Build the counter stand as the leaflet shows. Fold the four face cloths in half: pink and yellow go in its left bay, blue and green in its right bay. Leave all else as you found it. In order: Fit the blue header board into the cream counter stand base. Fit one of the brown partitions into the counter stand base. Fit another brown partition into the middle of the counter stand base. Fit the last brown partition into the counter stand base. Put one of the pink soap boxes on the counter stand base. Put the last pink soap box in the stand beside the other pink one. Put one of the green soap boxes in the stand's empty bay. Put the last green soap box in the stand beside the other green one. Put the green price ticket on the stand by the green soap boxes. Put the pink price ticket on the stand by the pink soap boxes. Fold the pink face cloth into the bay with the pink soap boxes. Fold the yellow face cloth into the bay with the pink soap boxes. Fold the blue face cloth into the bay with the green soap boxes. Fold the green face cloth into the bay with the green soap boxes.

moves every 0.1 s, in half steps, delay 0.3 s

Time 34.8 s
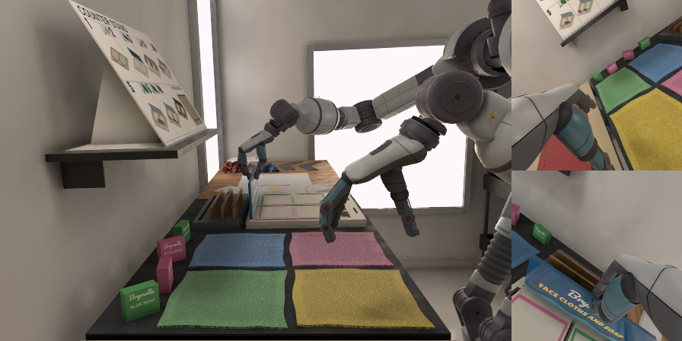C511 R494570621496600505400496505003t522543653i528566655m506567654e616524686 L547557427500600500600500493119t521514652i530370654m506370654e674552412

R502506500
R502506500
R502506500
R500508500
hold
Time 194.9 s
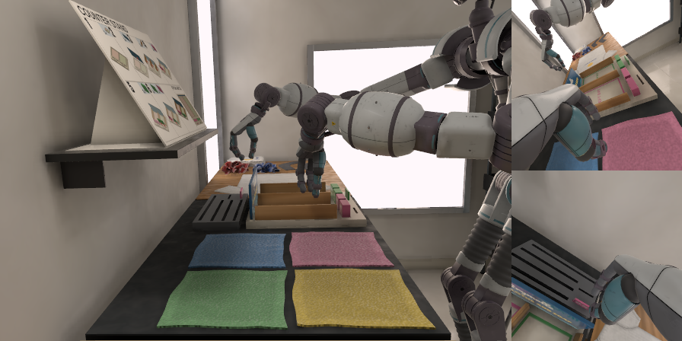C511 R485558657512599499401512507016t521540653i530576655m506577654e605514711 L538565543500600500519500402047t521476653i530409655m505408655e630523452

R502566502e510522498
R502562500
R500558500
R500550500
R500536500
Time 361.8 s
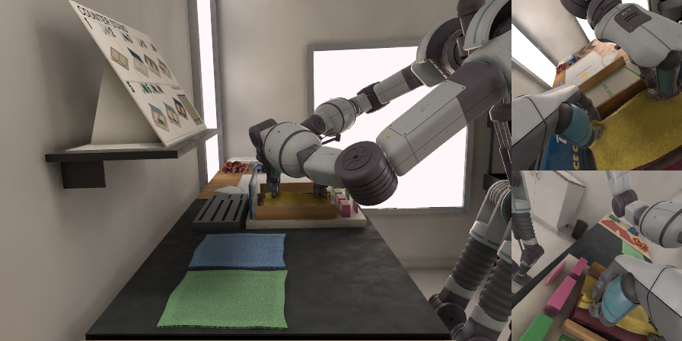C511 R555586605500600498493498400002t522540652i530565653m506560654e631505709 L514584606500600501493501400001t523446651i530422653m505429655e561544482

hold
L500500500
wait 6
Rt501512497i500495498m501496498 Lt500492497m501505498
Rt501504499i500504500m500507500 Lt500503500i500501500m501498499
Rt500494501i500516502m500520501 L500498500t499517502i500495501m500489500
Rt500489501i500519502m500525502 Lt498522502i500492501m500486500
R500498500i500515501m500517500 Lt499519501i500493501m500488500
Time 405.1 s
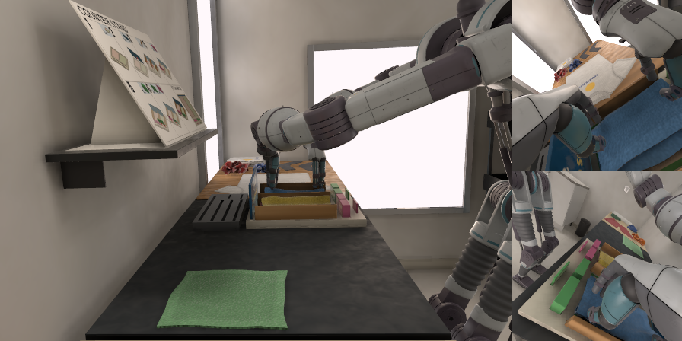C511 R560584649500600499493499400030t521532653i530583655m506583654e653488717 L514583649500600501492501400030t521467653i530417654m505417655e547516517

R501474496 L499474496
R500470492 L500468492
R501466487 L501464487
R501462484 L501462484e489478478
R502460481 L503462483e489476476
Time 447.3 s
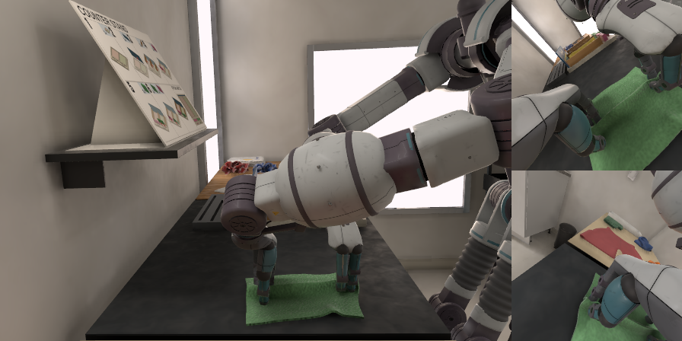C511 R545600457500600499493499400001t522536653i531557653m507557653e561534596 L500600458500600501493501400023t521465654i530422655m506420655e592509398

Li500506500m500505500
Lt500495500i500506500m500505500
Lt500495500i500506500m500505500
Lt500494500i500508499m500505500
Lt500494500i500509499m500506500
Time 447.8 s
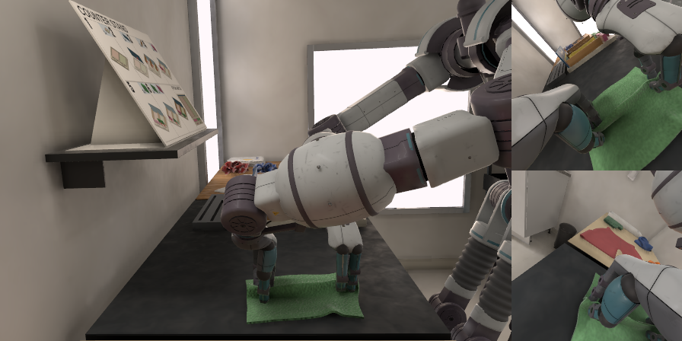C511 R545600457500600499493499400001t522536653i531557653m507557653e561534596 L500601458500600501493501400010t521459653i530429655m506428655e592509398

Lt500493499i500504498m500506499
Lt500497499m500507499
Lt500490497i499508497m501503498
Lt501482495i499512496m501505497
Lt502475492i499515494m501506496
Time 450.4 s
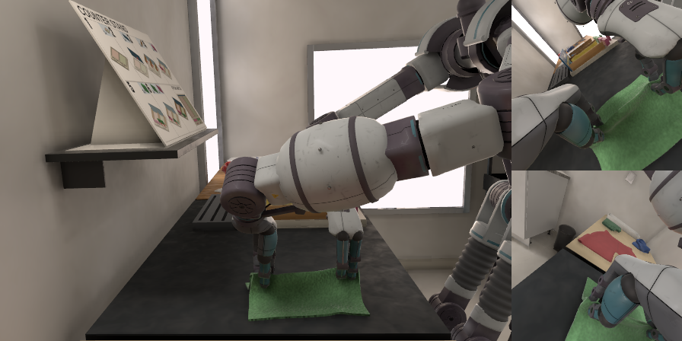C511 R545592457500600498493498400001t522536653i531557653m507557653e559530597 L501592459500600501493501400000t522455654i530434656m506435655e594506396

R500498500
hold
hold
hold
R500496500 L500496500
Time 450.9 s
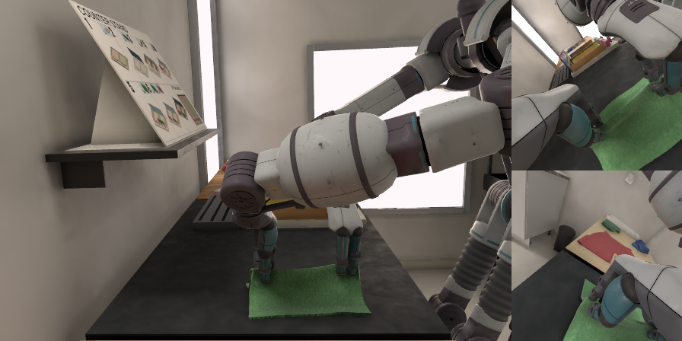C511 R545590457500600499493499400001t522536653i531557653m507557653e559530597 L501590460500600501493501400000t522455654i530434656m506435655e594506396

R500490500 L500490502e497490497
R500484500 L500482502
R500480502e490486502 L501478504
R500476502 L501476504
R500476502 L501476504
R500480500 L501478504
R498478500 L501476504
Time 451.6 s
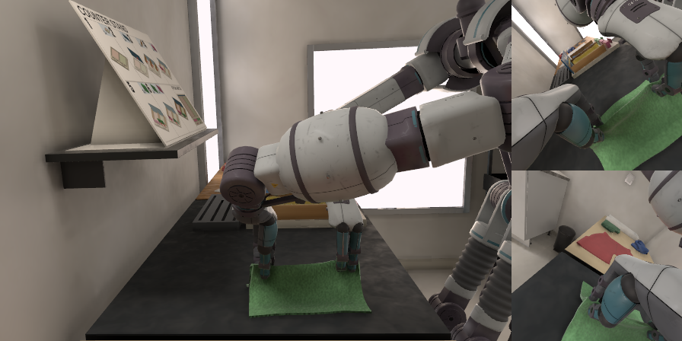C511 R545587458500600499493499400001t522536653i531557653m507557653e557528598 L501587460500600501493501400000t522455654i530434656m506435655e594503395

R500476500 L501476504
R500476502 L500476502
R502476502 L501476504
R500476502 L500476502
R500476500 L500474502
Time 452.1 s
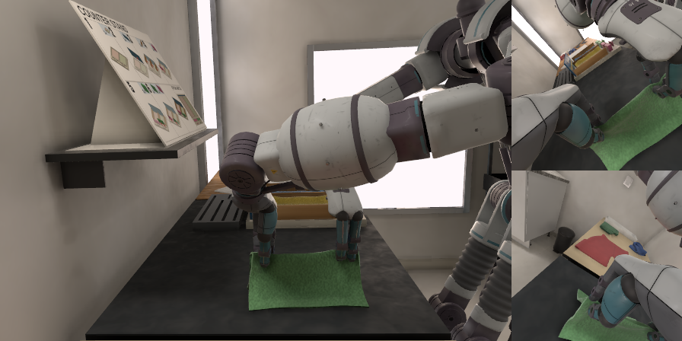C511 R545581458500600499493499400001t522536653i531557653m507557653e556525598 L501581461500600501493501400000t522455654i530434656m506435655e594501394

R500476500 L500474502
R500474500 L501474504
R500474502 L501476504
R500474502 L500474502
R500476502 L500476502e499484496
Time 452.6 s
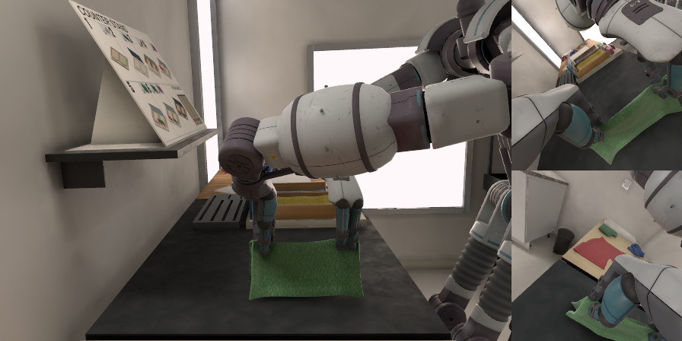C511 R545575458500600499493499400001t522536653i531557653m507557653e554523598 L501574462500600501493501400000t522455654i530434656m506435655e595499393

R500474500 L498474502
R500474500e492480502 L499474504
R500474500 L501476506
R498474502 L501476504
R500480502 L500478502
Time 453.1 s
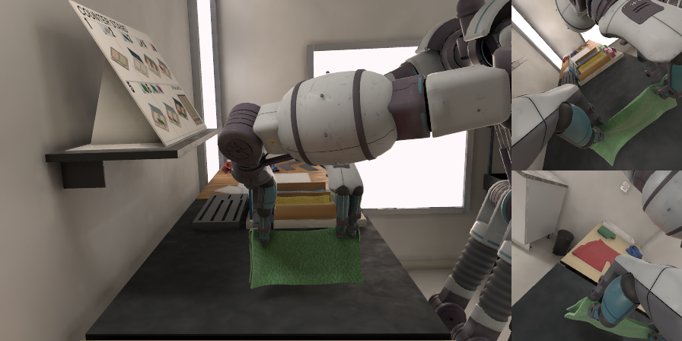C511 R546569458500600499493499400001t522536653i531557653m507557653e553519599 L501568463500600501493501400000t522455654i530434656m506435655e595496392

R500480500 L500480502
R500486500 L500484502
R500490500
L500496500
hold
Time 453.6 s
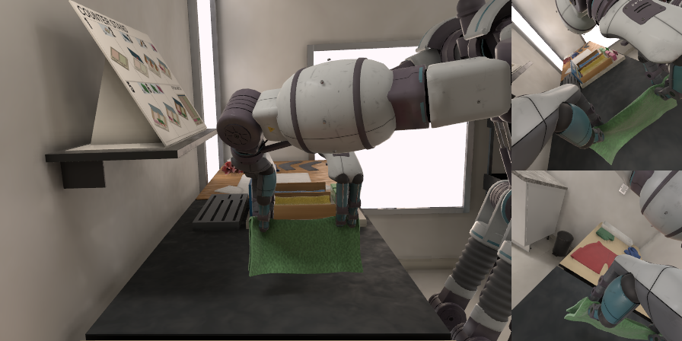C511 R545563459500600498493498400001t522536653i531557653m507557653e552516599 L501562464500600501493501400000t522455654i530434656m506435655e595495392

hold
hold
hold
hold
hold
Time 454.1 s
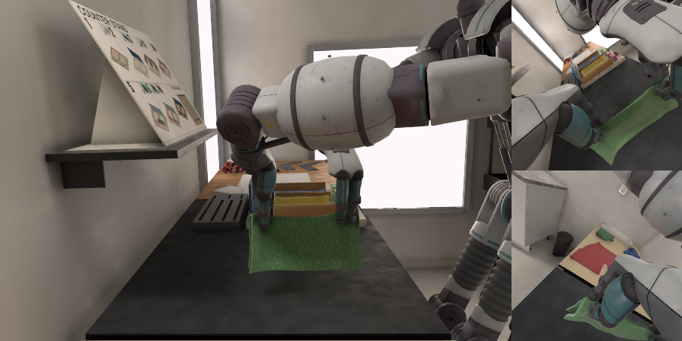C511 R545562459500600499493499400001t522536653i531557653m507557653e552516599 L501561464500600501493501400000t522455654i530434656m506435655e595495392

hold
hold
hold
hold
R501494512 L501494512
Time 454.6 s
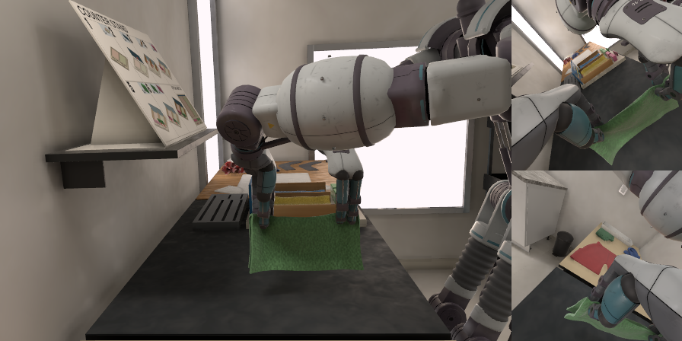C511 R545562459500600499493499400001t522536653i531557653m507557653e552516599 L501561464500600501493501400000t522455654i530434656m506435655e595495392

R502488526 L502488526
R503478544 L503480544
R504474556 L504476558
R505472562 L504472565
R506474564e501484563 L504472567e478494513
R504476567e504482565 L506476564
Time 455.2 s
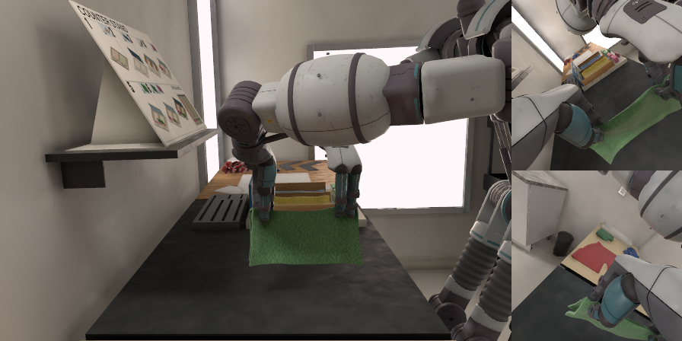C511 R546558466500600498493498400001t522536653i531557653m507557653e552515606 L502558471500600501493501400000t522455654i530434656m506435655e593495393

R503478569e506484566 L506480568
R505484571e510492567 L505486572
R506488574e513494569 L504488575
R504490575e516492572 L504490577
R504490577 L506492576500500502500
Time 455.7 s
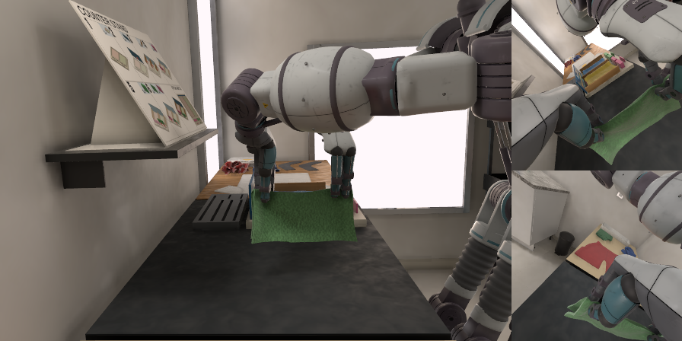C511 R547553483500600498493498400001t522536653i531557653m507557653e553512623 L503552488500600501493501400000t522455654i530434656m506435655e587494397

R506492574 L506492576
R506492574 L506490574
R506494574 L506490576
R504492577 L504492577e464502534
R504492577 L505494579e462500535
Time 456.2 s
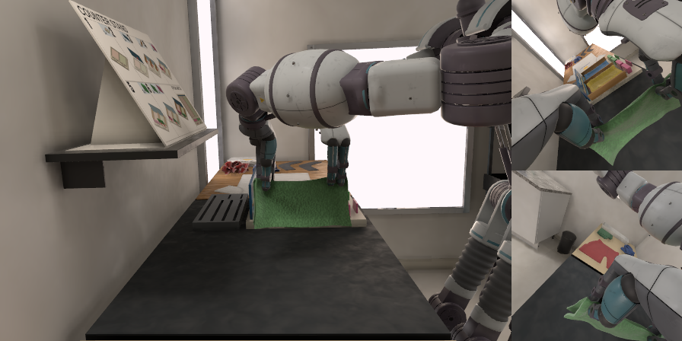C511 R548550502500600498493498400001t522536653i531557653m507557653e558511642 L505550508500600501492501400000t522455654i530434656m506435655e579496404

R504492577 L505492579e463500537
R506496576 L507496578
R505494579 L505492579
R507496578e544482570 L507496580
R507498580 L507498582
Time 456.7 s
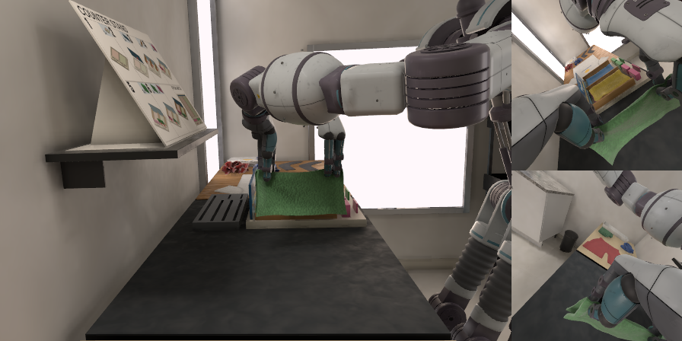C511 R550549522500600498493498400001t522536653i531557653m507557653e567508660 L506548527500600501492501400000t522455654i530434656m506435655e569497414

R505498581 L505498583
R505502581 L505500583e462502551
R505502581 L505500583e462498553
R505500581 L505498583
R505498583 L507500582
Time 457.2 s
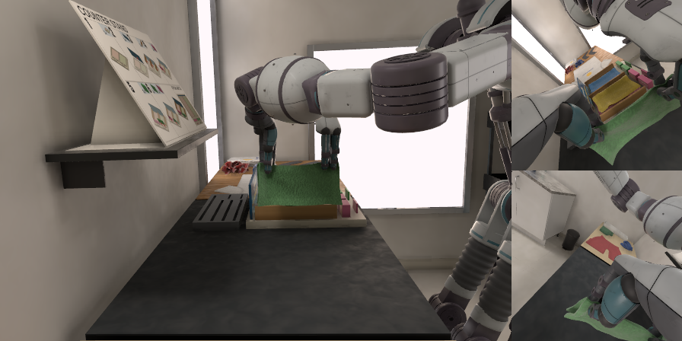C511 R551548542500600498493498400001t522536653i531557653m507557653e580505678 L508548548500600501492501400000t522455654i530434656m506435655e560499426

R505500583 L507502582
R507500580e563476556 L505500583e468500560
R507500580 L506498585
R505500581 L505498583
R505502583 L507502582
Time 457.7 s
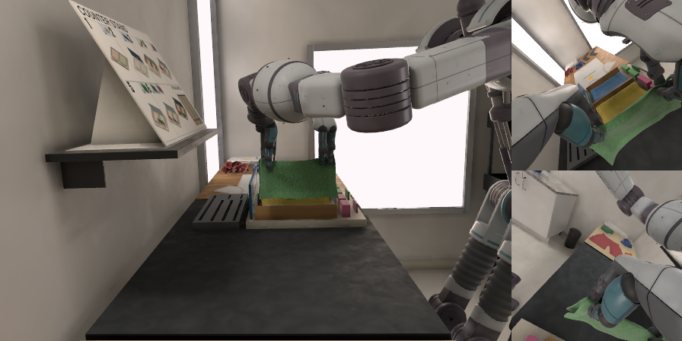C511 R553548563500600498493498400001t522536653i531557653m507557653e596501693 L509548569500600501492501400000t522455654i530434656m506435655e551500441

R505500583 L507500582
R505500583 L506500585e476496569
R505500581 L506500585e478492568
R505500581 L507500582
R505500581 L507498582
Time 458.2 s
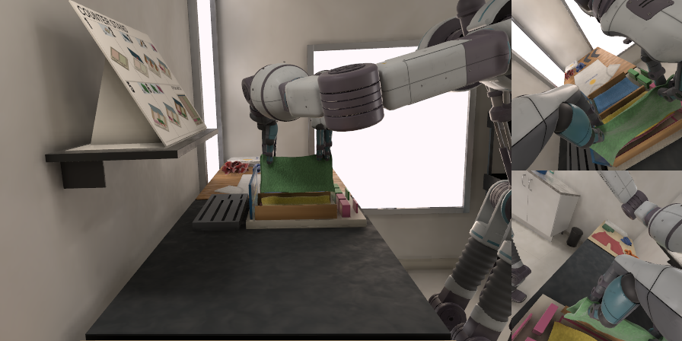C511 R554548583500600498493498400001t522536653i531557653m507557653e614496705 L510548590500600501492501400000t522455654i530434656m506435655e544500459

R507500580 L505500581
R507500578 L507500578
R506500574e553470519 L506500574e490494566
R504502567 L504500569
R502500559 L503500563
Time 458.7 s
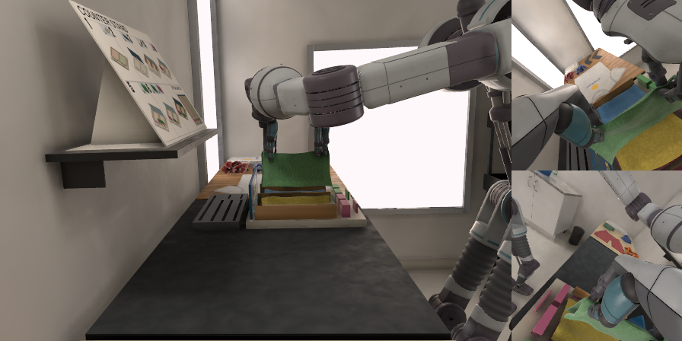C511 R556548604500600498493498400001t522536653i531557653m507557653e630490713 L512548610501600501492501400000t522455654i530434656m506435655e540500477

R503502553 L506502556
R502502549 L505502550
R502502547 L504502548
R503502544 L504502546
R503502540 L503502542e500492539
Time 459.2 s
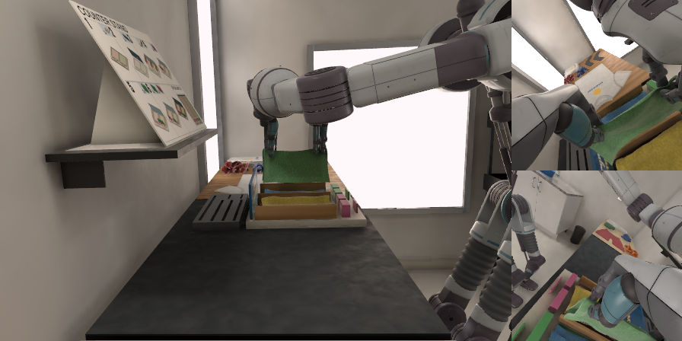C511 R556548619500600498493498400001t522536653i531557653m507557653e641485716 L513548626500600501492501400000t522455654i530434656m506435655e539499492

R503502534 L502500536
R501500524 L502500526
R501500516 L501500516
hold
R500500502
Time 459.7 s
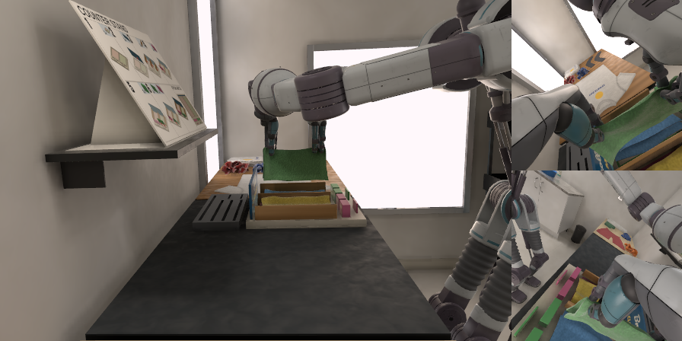C511 R557549628500600498493498400001t522536653i531557653m507557653e647482717 L514549636500600501492501400000t522455654i530434656m506435655e539498502

L500500500
hold
hold
hold
hold
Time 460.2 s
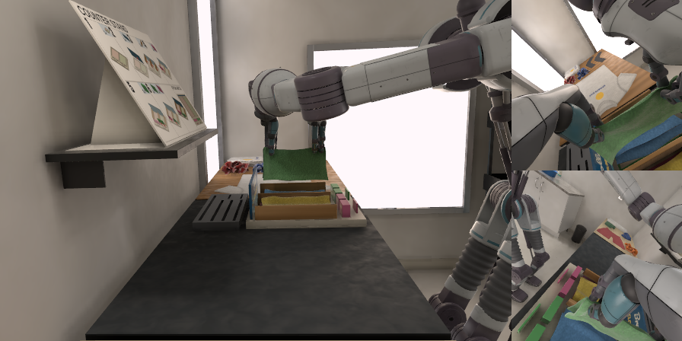C511 R557549629500600499493499400001t522536653i531557653m507557653e648482717 L514549637500600501492501400000t522455654i530434656m506435655e539498503

hold
hold
hold
hold
hold
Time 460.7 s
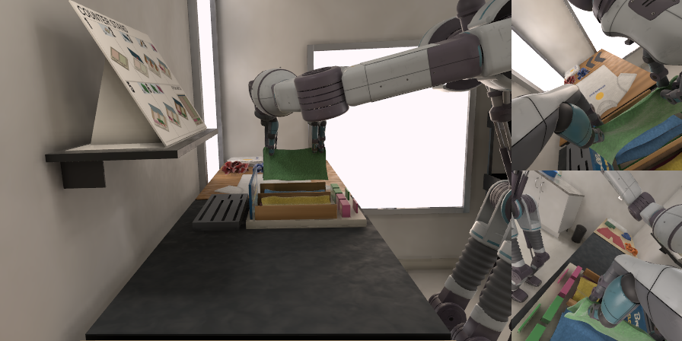C511 R557549629500600499493499400001t522536653i531557653m507557653e648482717 L514549637500600501492501400000t522455654i530434656m506435655e539498503

hold
R500504498 L500504498
R499508494 L499508496
R500514492 L500514492
R500518490 L500518490
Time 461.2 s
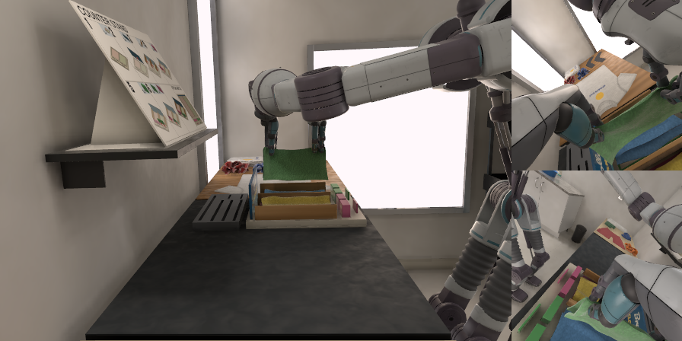C511 R557549629500600499493499400001t522536653i531557653m507557653e648482717 L514549637500600501492501400000t522455654i530434656m506435655e539498502

R499520488 L497520488
R499520488 L498520490
R500520490 L498520490
R500520492 L498522490
R498520492 L498522492
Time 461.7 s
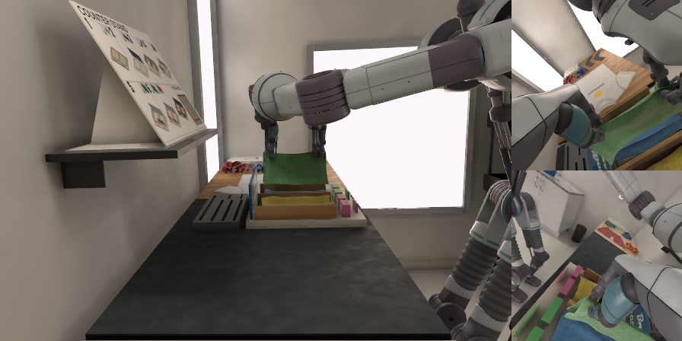C511 R557553626500600499493499400001t522536653i531557653m507557653e646484717 L513553635500600501492501400000t522455654i530434656m506435655e539501500

R498518492 L500522492
R498520492 L501522494
R501520494 L498522492
R499520496 L499520496
R500518498 L499520496
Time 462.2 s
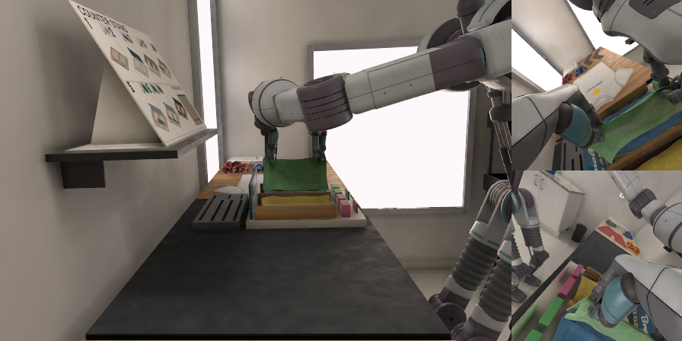C511 R557558624500600499493499400001t522536653i531557653m507557653e644486716 L513559632500600501492501400000t522455654i530434656m506435655e540504498

R500518500 L500518500
R501516504 L500518502e500502502
R499516506 L501516506
R500516508 L502516508
R503516512 L502516510
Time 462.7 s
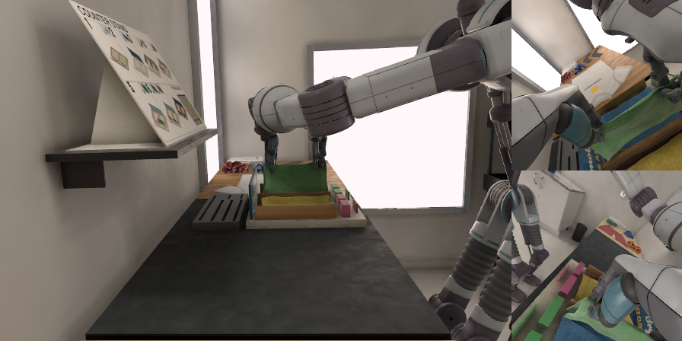C511 R557563624500600498493499400001t522536653i531557653m507557653e643488716 L513564632500600501492501400000t522455654i530434656m506435655e541507498

R503514514 L501516512
R501514516 L501514514
R501514516 L501514516
R500512518 L501512516
R500512518 L501512516
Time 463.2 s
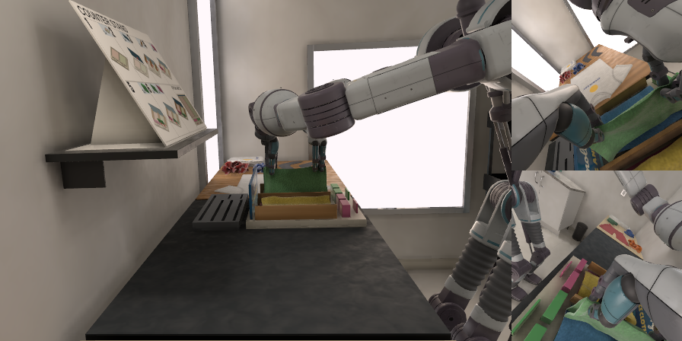C511 R557567627500600498493498400001t522536653i531557653m507557653e644488716 L513568635500600501492501400000t522455654i530434656m506435655e542508501

R502512518 L501512516
R501512516 L501512516
R501510516 L501512516
R502512518 L501512516
R502512518 L501512514
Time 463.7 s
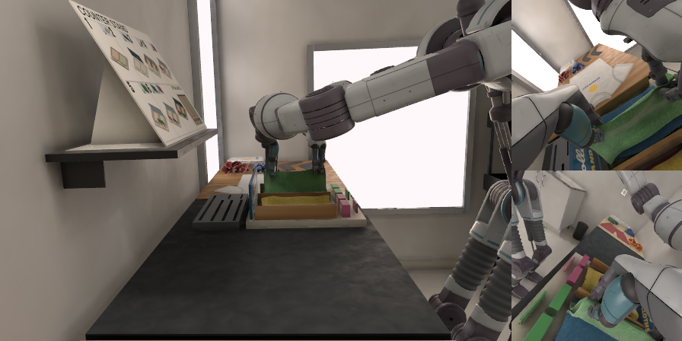C511 R557570631500600498493498400001t522536653i531557653m507557653e646487716 L514571639500600501492501400000t522455654i530434656m506435655e542510505

R499512516 L501510514
R501512516 L501512514
R501512516 L501512514
R501512516 L501512514
R501512514 L501512514
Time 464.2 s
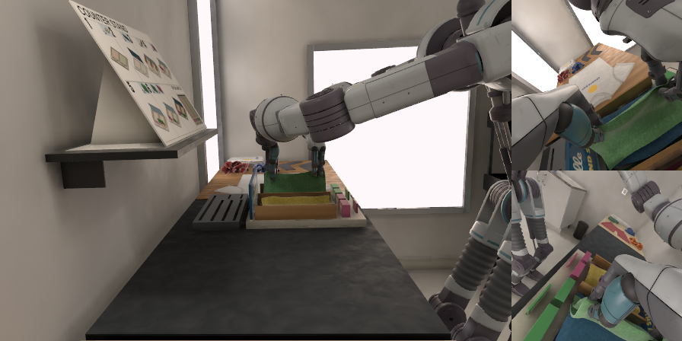C511 R558573636500600498493498400001t522536653i531557653m507557653e648487717 L514574643500600501492501400000t522455654i530434656m506435655e544512510

R501512514 L501512514
R501512514 L501512514
R501512514 L501512514
R501512514 L501512514
R501512514 L501512512e503498514
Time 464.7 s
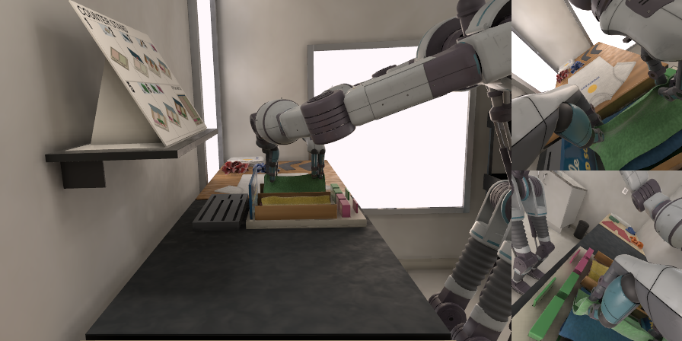C511 R558576639500600498493498400001t522536653i531557653m507557653e649487717 L514577646500600501492501400000t522455654i530434656m506435655e545513514

R501512514 L501512512
R501512512 L501510514
R501514512 L503512514
R501512514 L501512514
R501512514 L501512512
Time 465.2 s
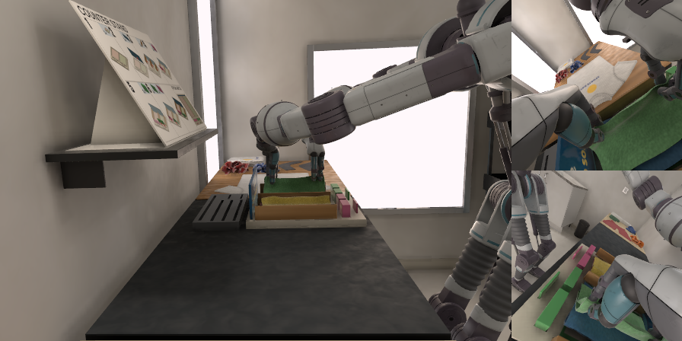C511 R558579643500600498493498400001t522536653i531557653m507557653e650487717 L514580649500600501492501400000t522455654i530434656m506435655e546514518

R501512512 L500510510
R500512510 L500508508
R500510508 L500508508
R502508508 L502508508
R502508508 L502508508
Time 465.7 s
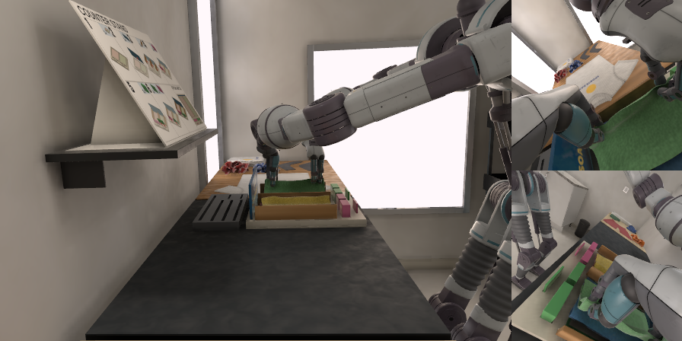C511 R558582646500600498493498400001t522536653i531557653m507557653e650487717 L514583652500600501492501400000t522455654i530434656m506435655e547515521

R502506508 L501506506
R499506506 L499506506
R499506506e496494501 L499506504
hold
R500502502 L500504502
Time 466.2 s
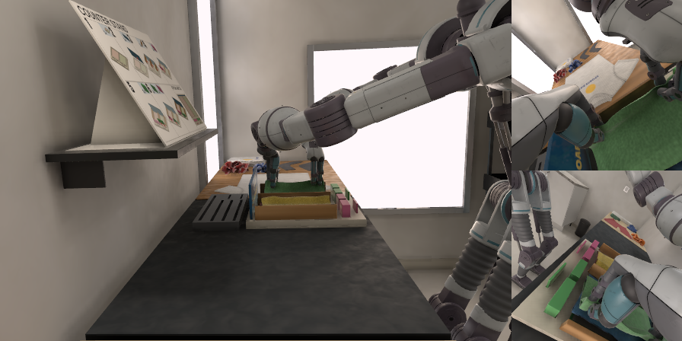C511 R558584648500600498493498400001t522536653i531557653m507557653e650488717 L515584654500600501492501400000t522455654i530434656m506435655e548516523

hold
hold
hold
hold
Ri498492497 Lt502478493
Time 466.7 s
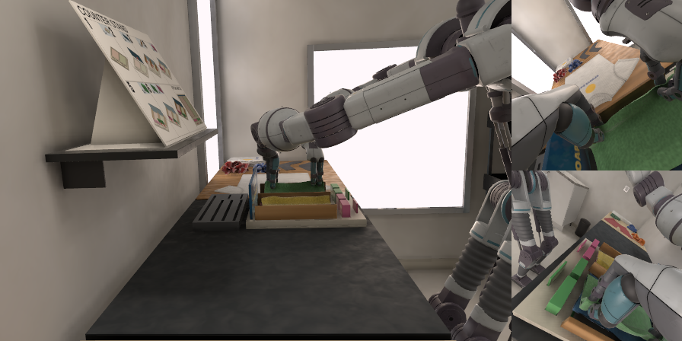C511 R558585648500600498493499400001t522536653i531557653m507557653e650487717 L515585655500600501492501400000t522455654i530434656m506435655e548517524

R500498502t500512497i499500499m499505500 L500498500t501485495i499510496m500501498
R501498504t500503499i500514502m499517502 L500496500t500500498i499495500m500491500
R499496504t500498501i500525502m499523503 Lt500510499i499486499m500487500
R499496504t500495501i500523500m500514500 L500496500t500512499i500485498m500485500
R501496504m500511500 L500496500i500487499m500491500
R501498504t500498500i500505500 Lt500504500i500495500
